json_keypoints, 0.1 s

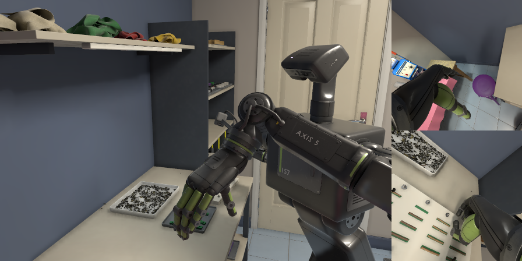R -27 -685 50, 0 0 -100, 59 -81 0, 4, tips 17 34 106, 18 61 108, 7 43 74, -10 40 66, -21 39 60. L 487 134 362, 0 0 -100, -100 0 0, 96, tips 15 12 123, 21 -106 124, 4 -106 125, -13 -107 122, -28 -104 102. Base. Camera 748 575 662, -46 -85 -24, -88 48 -1
{"right": {"points": [-27.6, -684.5, 169.9, -34.1, -675.3, 49.9, -20.3, -694.5, 50.0], "thumb": [17.3, 33.6, 106.2], "index": [17.9, 61.0, 108.1], "middle": [6.6, 43.4, 74.1], "ring": [-10.1, 40.2, 66.2], "little": [-21.1, 39.1, 59.5]}, "left": {"points": [487.1, 133.5, 482.3, 429.0, 133.6, 362.3, 545.0, 133.6, 362.2], "thumb": [15.1, 12.0, 123.1], "index": [21.1, -105.6, 124.2], "middle": [4.0, -106.2, 125.3], "ring": [-12.5, -106.9, 121.5], "little": [-28.1, -104.4, 102.2]}, "base": [0.0, 0.0, 0.000]}

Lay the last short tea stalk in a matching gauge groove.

{"right": {"points": [3.7, -688.6, 176.7, -4.2, -680.3, 56.7, 12.7, -697.4, 56.8], "thumb": [17.3, 33.4, 105.9], "index": [17.6, 60.7, 108.0], "middle": [6.5, 43.6, 73.7], "ring": [-10.1, 40.1, 65.5], "little": [-20.9, 39.9, 58.7]}, "left": {"points": [487.4, 133.3, 482.2, 429.3, 133.3, 362.3, 545.3, 133.4, 362.2]}}
